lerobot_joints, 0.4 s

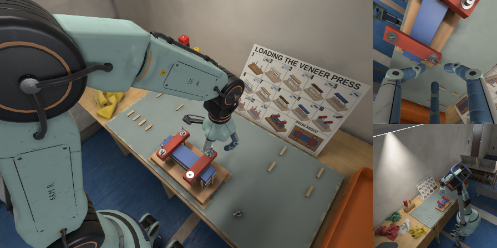R joints 14 8 115 2 48 -12, 387 -98 180, 0 -1 -100, 100 -5 0, 43, tips 0 -29 147, 26 15 146, -26 15 147. Torso joints 262. Base. Camera 91 -270 741, 43 43 -79, 64 -76 -7
{"j1.pos": 13.9, "j2.pos": 8.5, "j3.pos": 114.9, "j4.pos": 2.0, "j5.pos": 48.5, "j6.pos": -12.0, "grip.pos": 30, "thumb_x.pos": 0.0, "thumb_y.pos": -29.4, "thumb_z.pos": 146.7, "index_x.pos": 25.7, "index_y.pos": 14.6, "index_z.pos": 146.2, "middle_x.pos": -25.9, "middle_y.pos": 15.0, "middle_z.pos": 146.5, "t1.pos": 261.5, "forward.pos": 0.0, "left.pos": 0.0, "turn_left.pos": 0.0}

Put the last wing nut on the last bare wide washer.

{"j1.pos": 21.2, "j2.pos": 6.5, "j3.pos": 116.2, "j4.pos": 3.8, "j5.pos": 49.8, "j6.pos": -34.5, "grip.pos": 26, "thumb_x.pos": 0.0, "thumb_y.pos": -27.9, "thumb_z.pos": 147.2, "index_x.pos": 24.6, "index_y.pos": 13.8, "index_z.pos": 146.0, "middle_x.pos": -23.6, "middle_y.pos": 13.7, "middle_z.pos": 147.1, "t1.pos": 261.5, "forward.pos": -0.1, "left.pos": -0.1, "turn_left.pos": 0.0}
